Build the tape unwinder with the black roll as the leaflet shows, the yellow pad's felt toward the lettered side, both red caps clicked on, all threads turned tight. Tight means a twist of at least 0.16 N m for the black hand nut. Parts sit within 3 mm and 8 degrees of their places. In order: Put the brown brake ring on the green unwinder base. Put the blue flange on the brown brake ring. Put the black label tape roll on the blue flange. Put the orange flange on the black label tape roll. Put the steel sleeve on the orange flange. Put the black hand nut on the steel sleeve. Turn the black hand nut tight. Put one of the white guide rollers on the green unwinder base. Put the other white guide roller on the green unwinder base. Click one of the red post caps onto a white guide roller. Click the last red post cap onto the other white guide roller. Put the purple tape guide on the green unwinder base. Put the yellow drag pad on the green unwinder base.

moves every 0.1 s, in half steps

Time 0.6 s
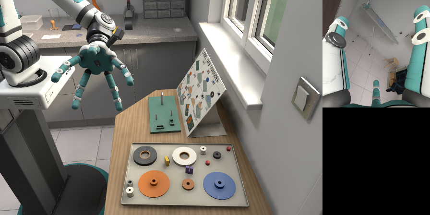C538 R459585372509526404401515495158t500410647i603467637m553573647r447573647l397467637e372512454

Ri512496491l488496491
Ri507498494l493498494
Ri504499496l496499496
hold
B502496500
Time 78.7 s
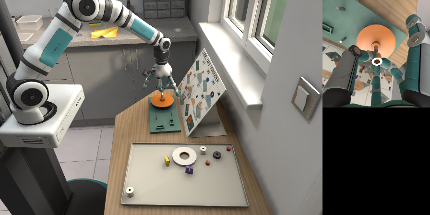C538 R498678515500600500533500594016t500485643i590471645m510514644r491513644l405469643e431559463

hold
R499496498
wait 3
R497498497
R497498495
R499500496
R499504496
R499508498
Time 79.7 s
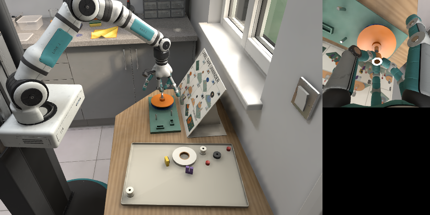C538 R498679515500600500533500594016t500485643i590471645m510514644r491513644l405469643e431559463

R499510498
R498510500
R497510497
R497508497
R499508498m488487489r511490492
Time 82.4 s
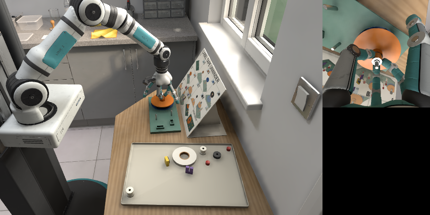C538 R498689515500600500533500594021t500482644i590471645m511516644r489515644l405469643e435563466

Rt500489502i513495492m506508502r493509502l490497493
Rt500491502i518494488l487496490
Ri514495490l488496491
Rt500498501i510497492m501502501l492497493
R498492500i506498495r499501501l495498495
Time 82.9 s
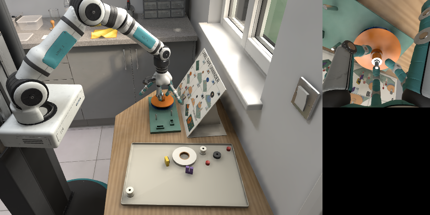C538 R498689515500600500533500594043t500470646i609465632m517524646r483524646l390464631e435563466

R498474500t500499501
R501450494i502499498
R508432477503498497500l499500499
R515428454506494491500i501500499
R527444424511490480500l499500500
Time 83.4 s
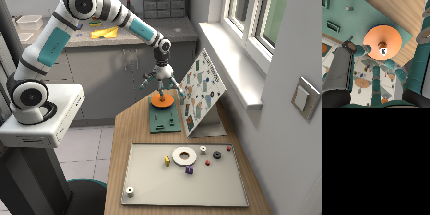C538 R501675509505600503531495595044t500470647i612464629m517524646r482525647l388464629e430556460

R537464400516488469500
R539482388515486464500
R539494388509486461500
R541502389503486462500
R543504389498488467500
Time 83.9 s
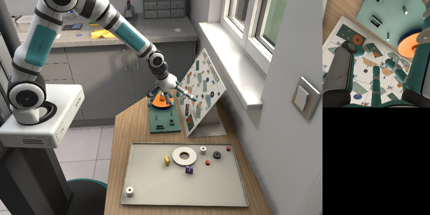C538 R512673483533593515515479597044t500470647i613464629m517524646r482525647l387463629e423545443

R545504390494490474500
R547506392488490483500
R551506391483488494500
R555506394483488504500
R560508395482490514500
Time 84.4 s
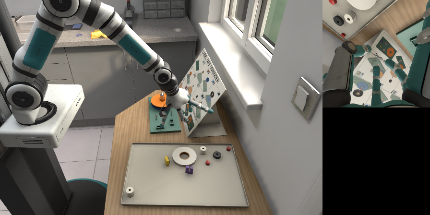C538 R527675452540591508502490599044t500470647i613464629m517524646r482525647l387463629e428546434

R564508398482490522500
R567510409485488527500
R566510421489488530500
R566512440491490529500
R565512454494490525500
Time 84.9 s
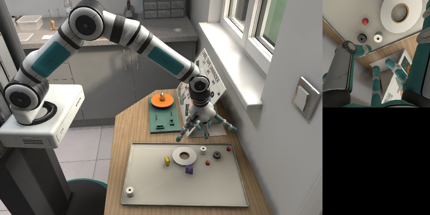C538 R545678431515599501492500600044t500470647i613464629m517524646r482525647l387463629e446561427

R560518463496492524500
R557526469497492520500
R548542472499494514500
R538552478500496508500
R522552487501498504500
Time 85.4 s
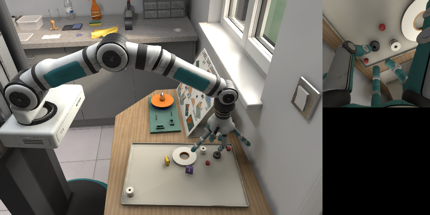C538 R557689424500600500486500599044t500470647i613464629m517524646r482525647l387463629e462585424

R510544494500498500500
R500524498
hold
hold
hold
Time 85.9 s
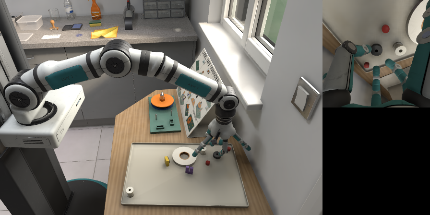C538 R558694424500600500486500599044t500470647i613464629m517524646r482525647l387463629e464591424

R499502498
R499522498
R498544500
R496550499
R498540500
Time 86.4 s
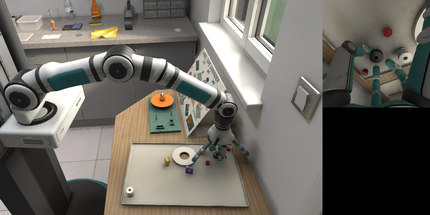C538 R558702424500600500486500599044t500470647i613464629m517524646r482525647l387463629e465595424

R499520498
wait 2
R498498500
Rt500502500m500499500r501498500
Rt500505500m498496500r503496500
Rt500505500r503496500
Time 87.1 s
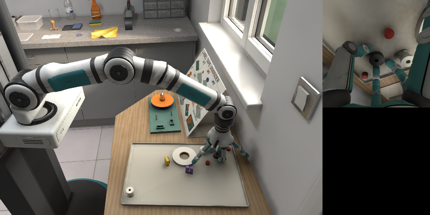C538 R558704424500600500486500599041t500472647i613464629m517524646r483523647l387463629e466597424

Rt500505500m497496500r503495500
Rt500505500m497496500r503495500
Rt500505500r503495500
Rt500506500m497496500r504495500
Rt500503499m498498499r502498499
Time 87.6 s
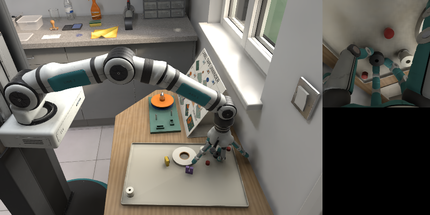C538 R558704424500600500486500599030t500478648i613464629m514519647r487518648l387463629e466597424

Rt500509495i496501503m495494496r505494495l502501502
Rt500514491i494502505m492490493r508490492l505502505
R497494497t500516491i494502505m492488493r509488492l507502506
R497474497t500515492i494502505l507502506
R496450499i494502505r507489494l506502505
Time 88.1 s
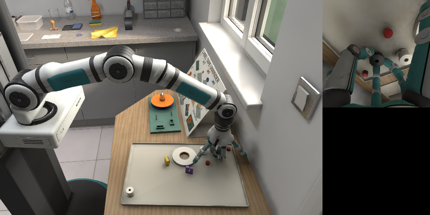C538 R558701424500600500486500599028t500479646i606466635m514519646r488518646l394466635e466596424

R487424501500494500500i494502504l506502505
R470410503500488500500i494502504
R444408509500478500500i493502504l504501503
R420420516500470502500i493502504
R401442519501462502500i493502504
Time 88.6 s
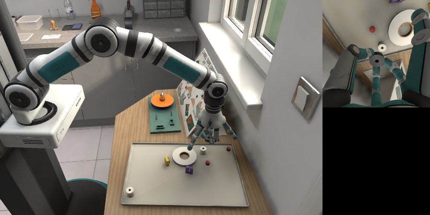C538 R545680426501600500468500595028t500479646i596469641m514519646r488518646l400467640e456573425

R390462521501456502500
R385476526500454502500i495501503
R385484534500452500500i495501503
R391488552500452500500
R403488569500452502500
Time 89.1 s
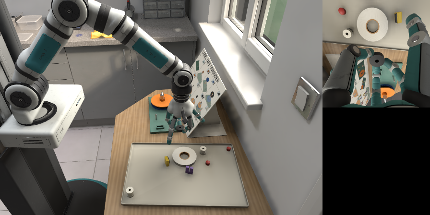C538 R516675437501600500431501572028t500479646i589471645m514519646r488518646l400467640e436551429

R419488587500452502500
R435488599501452502500
R451488608501454502500
R464488613501454502500
R476488618502452500500
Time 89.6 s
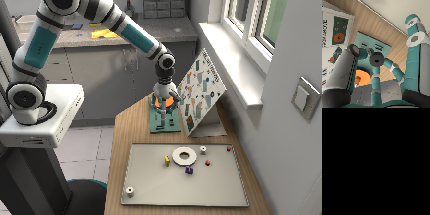C538 R502672465500600500407500536028t500479646i589471646m514519646r488518646l400467640e427546439

R483488619502452500500
R488488618502454500500
R490490619502454500500
R492494619502452500500
R492500617500452500500
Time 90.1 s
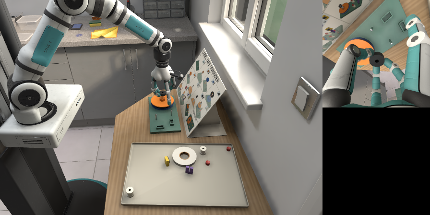C538 R499671497500600500400500492028t500479646i589471646m514519646r488518646l400467640e427550452

R493510607502456500500
R492518593502464500500
R494530560502476500500
R495534530502488499500
R498524508
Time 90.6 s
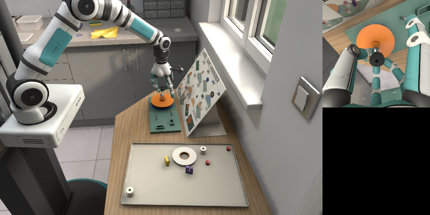C538 R498678515500600500405500469028t500479646i589471646m514519646r488518646l400467640e431558463

hold
hold
hold
R498498500
R501498502
R501500502
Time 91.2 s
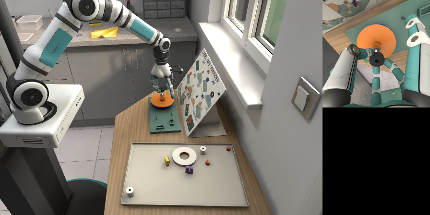C538 R498678515500600500405500469028t500479646i589471646m514519646r488518646l400467640e431559463

R500504500
R498508500
R499510498
R499510498
R499510498t500514493m491489493r506488494
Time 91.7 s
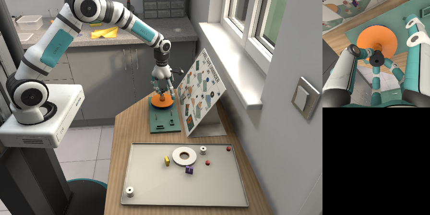C538 R499681516500600500405500469028t500479646i589471646m514519646r487518646l400467640e432560464

R497510497
R497514497
R498498500
hold
Rt500515492m493489494r507490494
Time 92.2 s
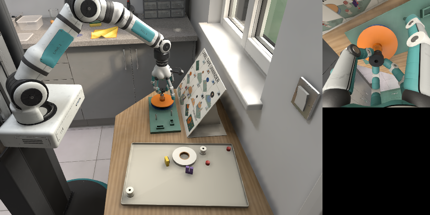C538 R499681516500600500405500469027t500478647i589471646m512519645r486517646l400467640e432560464

hold
hold
hold
R497492497
R497484497
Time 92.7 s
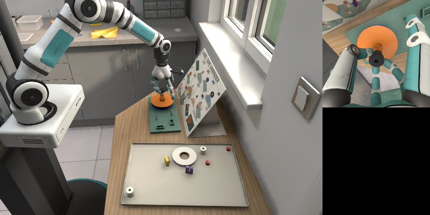C538 R499680516500600500405500469027t500478647i589471646m513519645r487517646l400467640e432560464

Rm494489494r508490494
R499492498
hold
hold
hold
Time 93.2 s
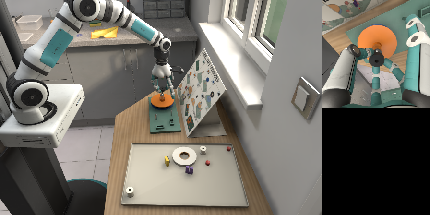C538 R499679516500600500405500469027t500478646i589471646m513518646r487517646l400467640e431559464

R495498497501500496500
R493498494504500493500
R495502495
R499506498
R499512498
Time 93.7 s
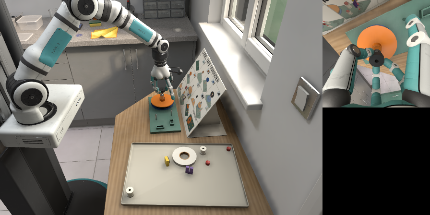C538 R498680515503600502405503469027t500478646i589471646m513518646r487517646l400467640e430558463

R499510498
R497508497
R498508500
R498510500
R499508498
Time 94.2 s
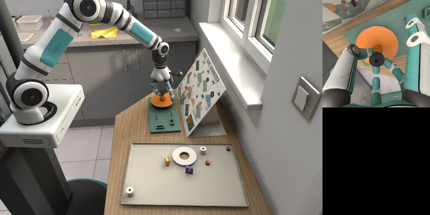C538 R498683515503600502405503469027t500479646i589471646m513518646r487517646l400467640e431559464

R499504498
hold
hold
R499500498500508500500
R499500498502534500500
R499502498502560500500
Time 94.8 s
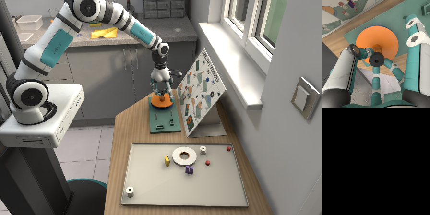C538 R498683515503600502402503479027t500479646i589471646m514518646r488518646l400467640e432559464

R499502498502572500500m493489495r506489495
R499500498502574500500
R499500498502576500500
R499502498502576500500
R499502498502574500500
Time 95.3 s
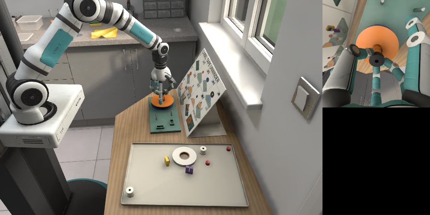C538 R498683515503600502410502544027t500479646i589471646m514518646r488518646l400467640e432559464

R499502498504574501500
R498502500504574501500
R498502500501574502500m492490494r505488494
R496502499501574502500
R496502499502574500500
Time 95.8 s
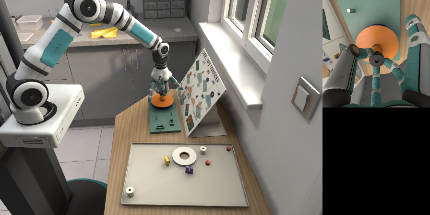C538 R498683515503600502457500590027t500478646i589471646m514518646r488517646l400467640e432560464

R498502500502574500500
R498502500504574501500
R498502500504568501500
R498504500502550500500
R498502500502534500500
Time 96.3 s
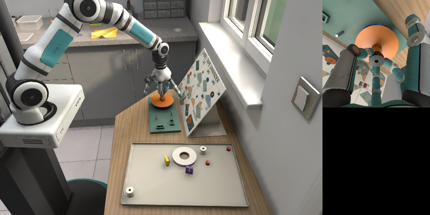C538 R498684515503600502515498599027t500478646i589471646m514518646r487517646l400467640e432560464

R498502500502528500500
R498502500502526500500
R498500501502524500500
R498500501502524500500
R498500501502526500500
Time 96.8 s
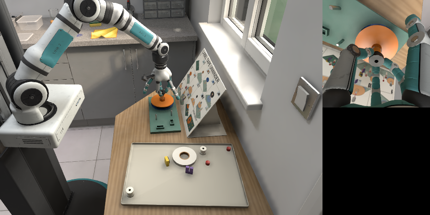C538 R498683515503600502538497593027t500478646i589471646m513518646r487517646l400467640e432560464

R498500500502526500500
R498500500502530500500
R498500500502548500500
R498500500502566500500
R498502501504574501500
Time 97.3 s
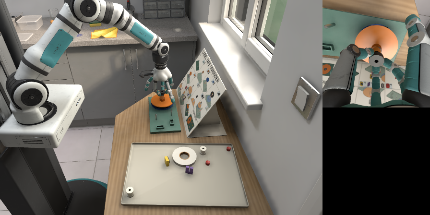C538 R498683515503600501570497572027t500478646i589471646m513518646r487517646l400467640e432560464

R500500502504574501500
R500500500504574501500
R500500500502574500500m495490495r508490494
R500500500502574499500
R500498500502574499500
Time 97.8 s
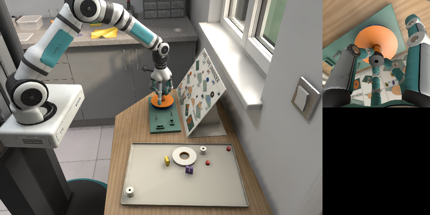C538 R498684515503600501599497513027t500478646i589471646m513518646r487517646l400467640e432560464

R500498500504574499500
R500498502504574501500
R500498500504574501500
R500498500502574500500
R500498500502576499500
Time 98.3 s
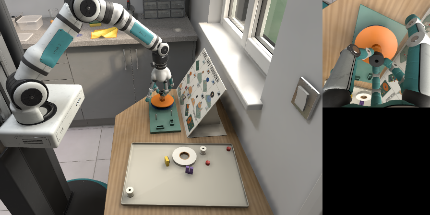C538 R498683515502600502586499449027t500478646i589471646m514518646r487517646l400467640e432560464

R500498500502576499500
R500496500504574501500
R500498500504574501500
R500498500502574499500
R500498500502574499500
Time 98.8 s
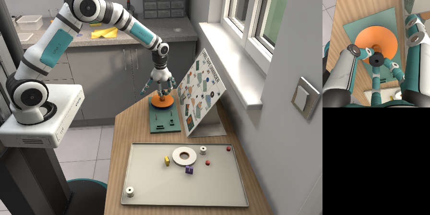C538 R498683515503600502535501406027t500478646i589471646m514518646r487517646l400467640e432559464

R500498500504574501500
R500498500504574501500m493490495r506488494
R500498500502574500500
R500498500502574500500
R500498498502574500500
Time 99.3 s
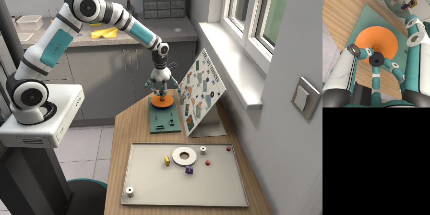C538 R498684515503600502469502405027t500478646i589471646m513518646r487517647l400467640e432559464

R500498498502566500500
R500498498502540499500
hold
hold
R500498498500500500500t500514492m495491495r506490494
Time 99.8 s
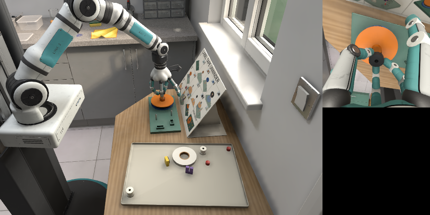C538 R498684515503600502441503419027t500478646i589471646m513518646r487517647l400467640e431559464

Rt500507497m497496498r503495498
Rt500499500m500500501r500500501
Rm501500500r500501500
Rt500499500m501500500
Rm501501499r500500499
Rt500498499m501502499r499501499
Rt500495499i504499498m503504499r497505499l498499498
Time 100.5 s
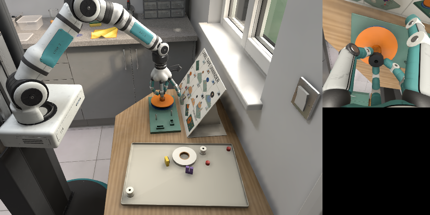C538 R498684515503600502441503419032t500476647i589471646m514520646r485519647l400467640e432559464

Rt500495500i513496492m503504500r497505499l494498495
Ri518494488m502502501r498504500l495498496
Ri518495488l488496490
R498498500500470500500i513496491l489497491
R498498500498426500500i507498494r501500500l492498494
